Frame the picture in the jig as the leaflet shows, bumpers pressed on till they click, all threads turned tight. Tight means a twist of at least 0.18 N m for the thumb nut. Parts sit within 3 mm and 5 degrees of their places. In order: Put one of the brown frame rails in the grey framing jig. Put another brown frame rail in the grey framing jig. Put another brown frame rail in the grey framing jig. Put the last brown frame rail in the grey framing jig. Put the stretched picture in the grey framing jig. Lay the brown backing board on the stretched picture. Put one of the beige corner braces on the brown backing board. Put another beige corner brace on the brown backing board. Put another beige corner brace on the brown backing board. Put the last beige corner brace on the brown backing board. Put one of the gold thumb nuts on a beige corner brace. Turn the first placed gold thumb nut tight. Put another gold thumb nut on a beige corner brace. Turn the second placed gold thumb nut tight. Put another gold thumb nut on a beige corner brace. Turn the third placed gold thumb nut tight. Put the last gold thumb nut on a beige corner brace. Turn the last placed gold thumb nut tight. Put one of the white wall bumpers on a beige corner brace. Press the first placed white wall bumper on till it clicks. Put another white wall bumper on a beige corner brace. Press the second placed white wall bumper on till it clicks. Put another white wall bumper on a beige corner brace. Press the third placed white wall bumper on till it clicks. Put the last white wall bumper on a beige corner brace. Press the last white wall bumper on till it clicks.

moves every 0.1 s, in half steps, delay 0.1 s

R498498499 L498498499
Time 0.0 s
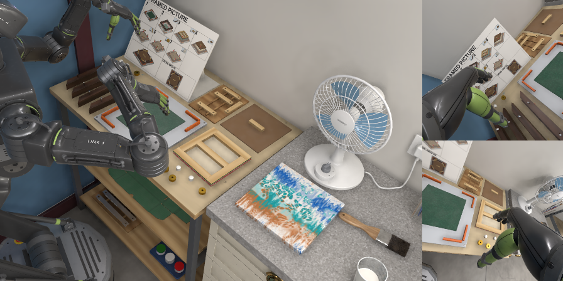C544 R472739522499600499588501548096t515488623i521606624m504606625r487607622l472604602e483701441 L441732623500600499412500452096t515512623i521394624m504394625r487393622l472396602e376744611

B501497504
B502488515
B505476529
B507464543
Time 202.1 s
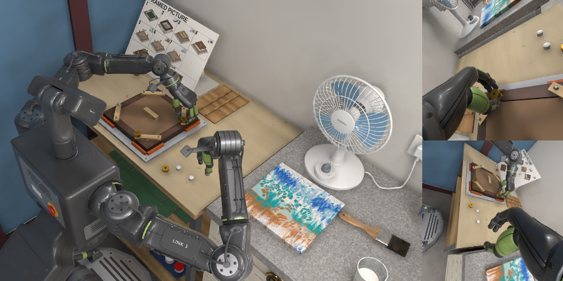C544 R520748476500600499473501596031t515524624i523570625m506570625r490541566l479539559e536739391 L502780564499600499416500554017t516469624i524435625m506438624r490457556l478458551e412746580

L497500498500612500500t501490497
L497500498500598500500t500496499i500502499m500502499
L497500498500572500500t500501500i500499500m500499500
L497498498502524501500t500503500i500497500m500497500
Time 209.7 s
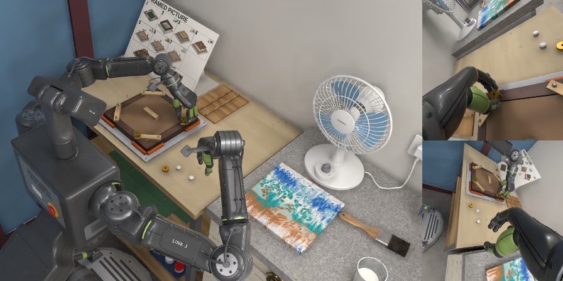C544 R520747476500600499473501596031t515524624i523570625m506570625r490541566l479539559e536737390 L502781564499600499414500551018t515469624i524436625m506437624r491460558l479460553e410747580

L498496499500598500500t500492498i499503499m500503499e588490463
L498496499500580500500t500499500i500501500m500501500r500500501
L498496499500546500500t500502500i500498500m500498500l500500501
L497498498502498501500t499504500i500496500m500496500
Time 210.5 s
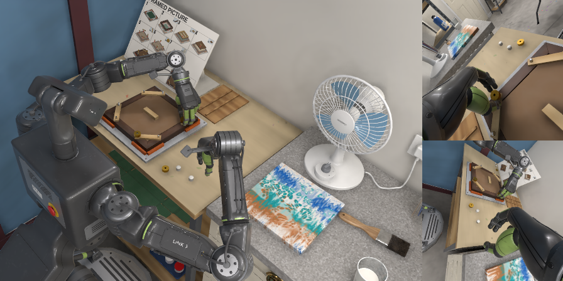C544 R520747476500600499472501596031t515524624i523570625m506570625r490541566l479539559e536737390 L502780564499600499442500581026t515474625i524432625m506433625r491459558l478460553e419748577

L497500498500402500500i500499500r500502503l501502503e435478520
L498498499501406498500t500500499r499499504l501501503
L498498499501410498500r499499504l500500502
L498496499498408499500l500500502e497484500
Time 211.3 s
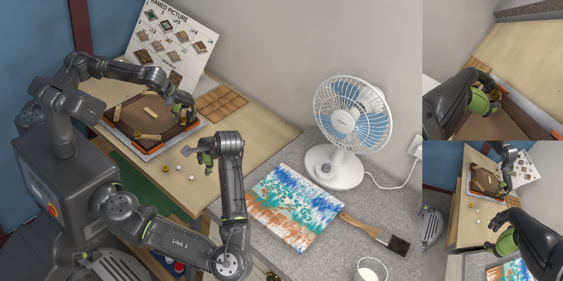C544 R520747476500600499472501596031t515524624i523570625m506570625r490541566l479539559e536738390 L502781564500600499411499455028t515475624i524432625m506432625r490460565l479461559e408740581

L499498502502394501500e586482466
L497498500500404503500t500493500i500504501m500504501
L497498498500426503500e563476466
L496498499t500494499i500505500m500505500e528470481
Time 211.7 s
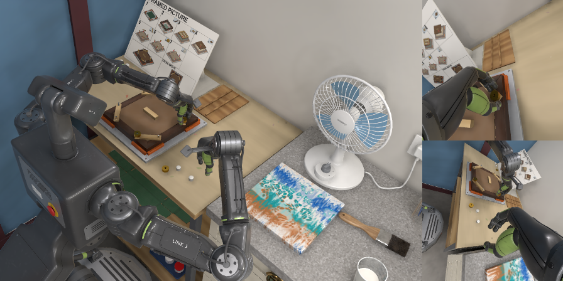C544 R520748476500600499472501596031t515524624i523570625m506570625r490541566l479539559e536737390 L502781564501600499472499404023t515472625i524434626m506434625r490460566l479461560e426736573

L496496502502510501500t501500499i500507499m500506499e490482503
L496498502500554500500i500505499
L497498500500586500500t501494499i499502500m500501500
L497498498498602499500t500487497i499503499m500501499r500500498l500499498
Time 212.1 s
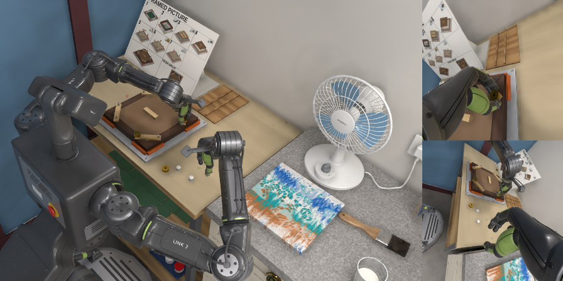C544 R520748476500600499472501596031t515524624i523570625m506570625r490541566l479539559e536737390 L502781564500600500457500410020t515473624i524438626m506439625r490460566l479461560e419734577

L497498498498606499500t500483496i499506498m500503498r500500497l501500497
L498498499500604500500i499508497r500500497l501499497
L500498500500598500500t500487496m500505498r500500497l501499497
L500498500498594499500r500500497
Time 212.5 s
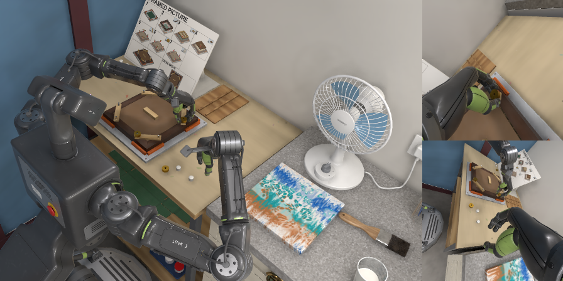C544 R520747476500600499472501596031t515524624i523570625m506570625r490541566l479539559e536737390 L502781564499600500406499466017t515469624i524437626m506437625r490460563l479460557e406740581

L497498500498590499500r500500497l500500498
L497498500500588497500t501486496r500500497l500500498
L498498499500592497500
L498498499500596500500r500499497l500499498
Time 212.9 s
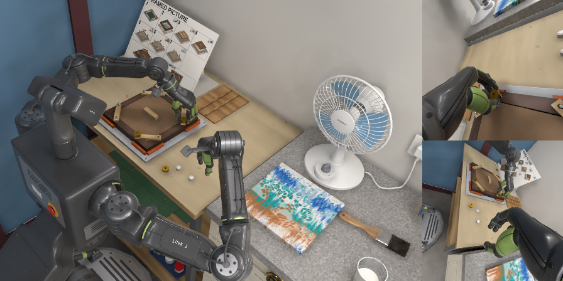C544 R520748476500600499473501596031t515524624i523570625m506570625r490541566l479539559e536737390 L502781564499600499403499523017t514469624i524437625m506438625r490460560l479460554e405744582

L498498499500600500500
L498498499500604500500t501487497
L498498499501592498500t500494498i499503499m500502499r500500501e584486465
L497496498501570498500t500501500i500499500m500499500r500501501l500501501
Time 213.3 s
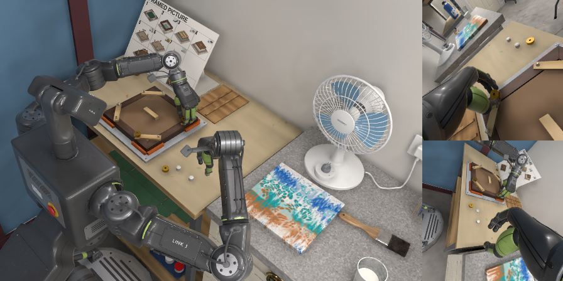C544 R520748476500600499472501596031t515524624i523570625m506570625r490541566l479539559e536738390 L502781564499600499451500587017t514470624i524437625m506438625r490459557l478459552e424746575

L496496499500544500500t500502500i500497500m500497500
L496498499500520500500t500504500i500496500m500495500
L497498500i500496500
L497498500502500501500
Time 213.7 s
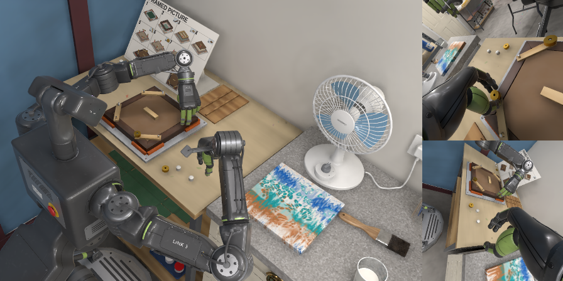C544 R520748476500600499472501596031t515524624i523570625m506570625r490541566l479539559e536738390 L502780564500600499476501597024t515473625i524434625m506435625r490460558l478460553e429745572

Lm500499500r500500502l501500502
Lr500500503l501501504
Lr500501503
Lr500500502l500501504
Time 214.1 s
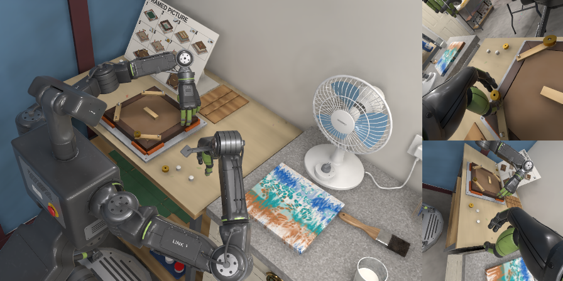C544 R520747476500600499472501596031t515524624i523570625m506570625r490541566l479539559e536738390 L502780564499600499476501597028t514474624i524432625m507432625r490460561l479461556e430745572

L496500502r500500502l500500502
Lt501500500r500500502l500500502
Lr500500502
Lr500500502
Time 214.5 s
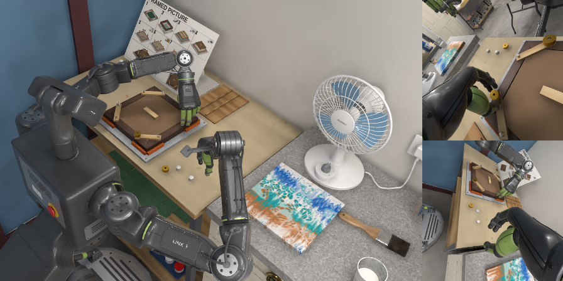C544 R520747476500600499472501596031t515524624i523570625m506570625r490541566l479539559e536738390 L502781564499600499476501597028t515475624i524432625m507432625r490461563l479461559e430745572

hold
L497498500500494500500r500499501
L497498500500476500500r500499501
L497498500500450500500
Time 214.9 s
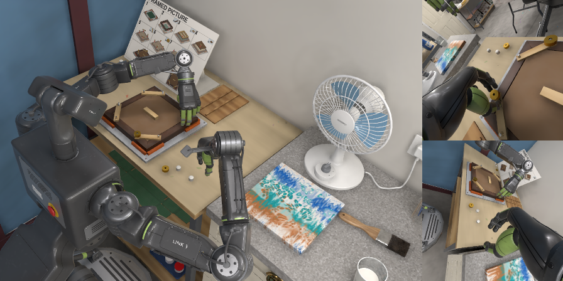C544 R520748476500600499472501596031t515524624i523570625m506570625r490541566l479539559e536738390 L502781564499600499473500596028t515475624i524432625m507432625r490460565l479461559e429745572

L496498502501422498500
L496496499501402498500e406498538
L496496499498398499500
L498496499498402499500
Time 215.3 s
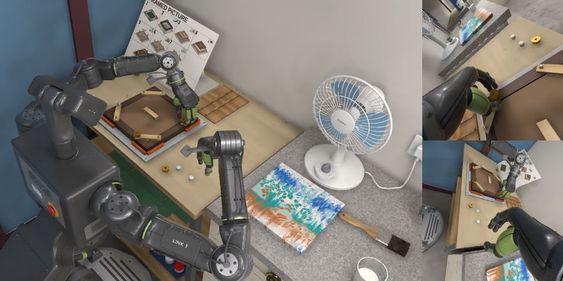C544 R520747476500600499472501596031t515524624i523570625m506570625r490541566l479539559e536737390 L502781564499600500423499563028t515475624i524432625m507432625r490460566l479461559e414747579

L498498499500406500500
L498496499501410498500
L498498499500412497500
L498498499498412499500
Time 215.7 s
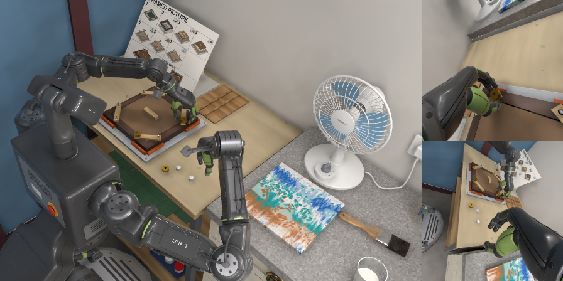C544 R520748476500600499472501596031t515524624i523570625m506570625r490541566l479539559e536737390 L502781564500600500400500492028t515475624i524432625m507432625r490460566l479461559e404741582

L498498499500408500500
L498498499500402500500
L498496499500394500500
L500496500500390500500e585480467
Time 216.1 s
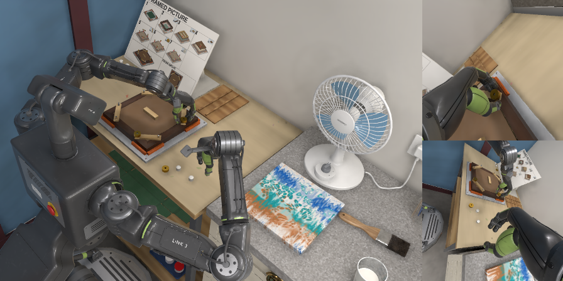C544 R520747476500600499472501596031t515524624i523570625m506570625r490541566l479539559e536737390 L502781564500600499424499435028t515475624i524432625m507432625r490460566l479461559e410738580

L500498500502392501500t500495500i500505500m500504500
L496498499500410503500m500505500e578484460
L496498499500436503500t500498500i500506500m500505500e550476469
L496496502500482500500t500501500i500506500m500505500
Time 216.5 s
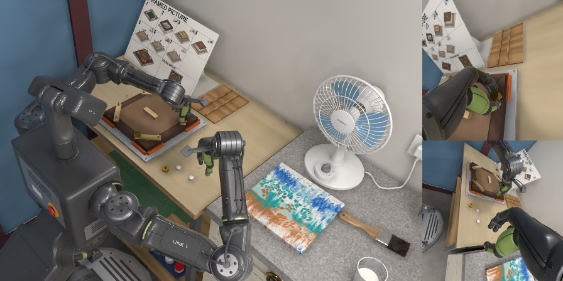C544 R520748476500600499473501596031t515524624i523570625m506570625r490541566l479539559e536737390 L502781564501600500489500401021t514473625i524437626m507437625r490460566l479461559e428733571

L497498500500528500500i500506500m500505500
L497498500499568502500t501496499i499501499m500501499e449494526
L497500498499594502500t501490498i499502499m500501499r500500499l500500499e429512535
L497498498500604500500t501485496i498505498m500502498r500500497l501500497
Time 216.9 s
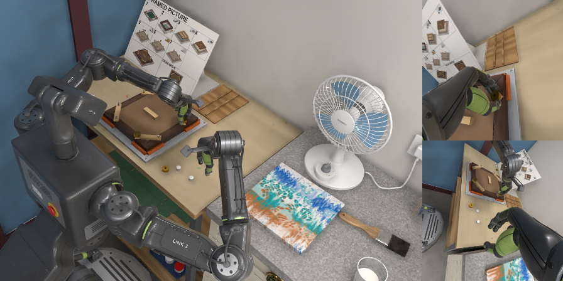C544 R520748476500600499472501596031t515524624i523570625m506570625r490541566l479539559e536737390 L502781564500600499458499409020t515473625i524438626m507439625r490460566l479461559e423732574

L497498498498606499500i499508497m499504498
L498498499498602499500t500487497i499509497m499505498r500500497l501499497
L497498500498596499500t500488497i499510497r500500497l501500497
L496498499498590499500t501488497l500500498e471516508
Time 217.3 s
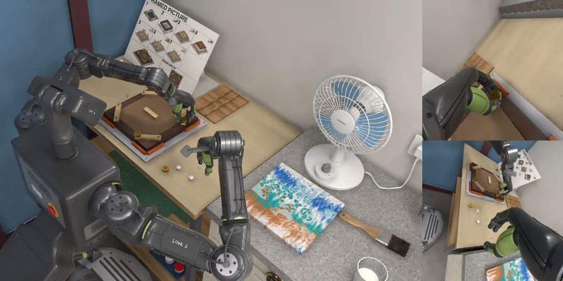C544 R520747476500600499472501596031t515524624i523570625m506570625r490541566l479539559e536737390 L502781564499600499407499464017t515470624i524437626m506439625r490460562l479461556e408738581

L497498500498588499500r500500497l500500498
L497498500498590499500
L498498499498592499500r500499497l500499498
L497498500500592500500
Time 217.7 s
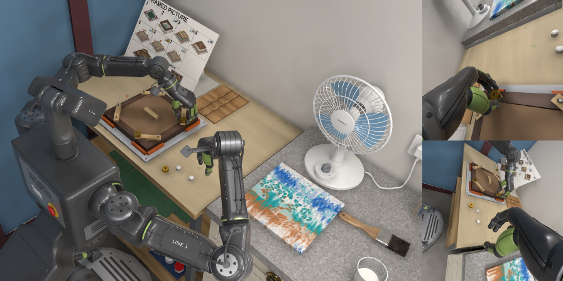C544 R520747476500600499473501596031t515524624i523570625m506570625r490541566l479539559e536738390 L502781564499600499405499530017t514470624i525437626m506439625r491460559l479461553e405742582

L497498500500598500500
L497498498498602499500t501491498i498508498m500504499l500499499
L497498498500586497500t500496499i499503499m500501499l500499500
L497498498501562498500t500501500i500499500m500499500l500500501
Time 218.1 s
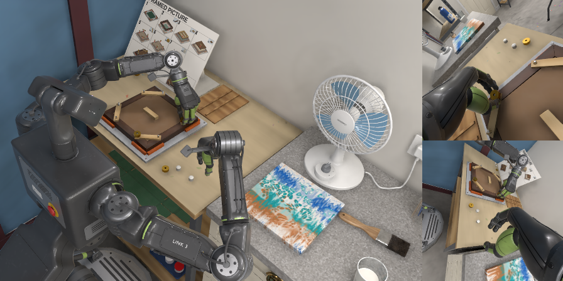C544 R520748476500600499472501596031t515524624i523570625m506570625r490541566l479539559e536738390 L502781564500600499453501588018t514471624i524438626m506439625r491459557l479459552e422747576

L497498500502516501500t500502500i501496500m500496500r500500501l500501501
L497498500500470500500t500504500i501495500m500495500
L496498502500432500500
L496498502502408501500e418494532
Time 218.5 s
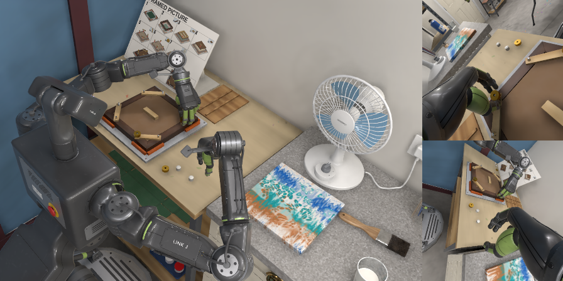C544 R520747476500600499472501596031t515524624i523570625m506570625r490541566l479539559e536738390 L502781564499600499441500581027t514475625i525433626m506434625r491459558l478460553e418748577

L497498500500402500500t501500500i499498500m500498501r500500502l500500502
L498498499500404497500i499499500r500501504l501501504
L498496499501406498500l500501503
L498496499500410500500m501499500r500502503
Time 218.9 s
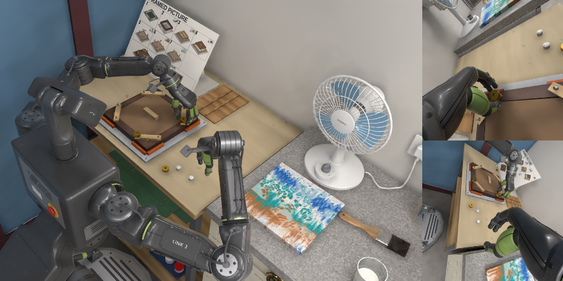C544 R520747476500600499473501596031t515524624i523570625m506570625r490541566l479539559e536738391 L502781564499600499405499530028t515475624i524431626m506432625r491460561l479461556e407745581

L498498499498410499500r499500502l500500502
L498500499498408499500r499500502e512484497
L498498499500404500500
L498496499500400500500r500500502l500500502
